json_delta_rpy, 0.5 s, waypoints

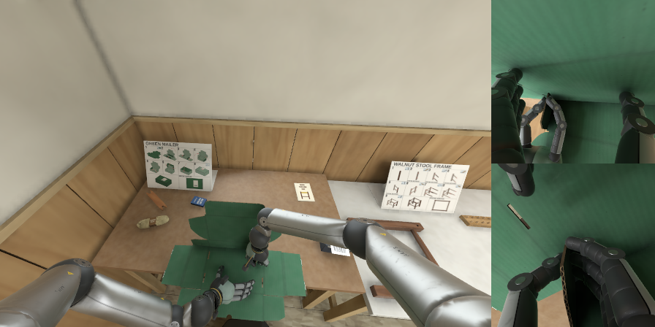R 411 -49 807, -1 1 -100, 55 84 0, 0, tips 0 -14 144, 23 0 145, 0 1 145, -23 3 146. L 341 45 806, 55 -40 -73, 50 86 -9, 126, tips 0 72 146, 23 -72 147, 0 -74 147, -23 -74 147. Base. Head 0 43. Camera 132 0 1662, 73 0 -68, 0 -100 0

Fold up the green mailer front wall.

{"right": {"position": {"x": 2.0, "y": -2.0, "z": -12.0}, "rotation": {"roll": -0.2, "pitch": 0.2, "yaw": 0.0}, "thumb": {"thumb_x": 0.0, "thumb_y": 12.6, "thumb_z": -4.8}, "index": {"index_x": 0.0, "index_y": -4.5, "index_z": -1.7}, "middle": {"middle_x": 0.0, "middle_y": -5.0, "middle_z": -2.0}, "ring": {"ring_x": 0.0, "ring_y": -7.6, "ring_z": -2.9}}, "left": {"position": {"x": -20.0, "y": 25.0, "z": 25.0}, "rotation": {"roll": 12.7, "pitch": 2.7, "yaw": -12.1}, "thumb": {"thumb_x": 0.0, "thumb_y": 3.3, "thumb_z": -0.9}, "index": {"index_x": 0.0, "index_y": -2.0, "index_z": -0.7}}, "base": {"forward": 0.3, "left": 0.4, "turn_left": 0.0}}
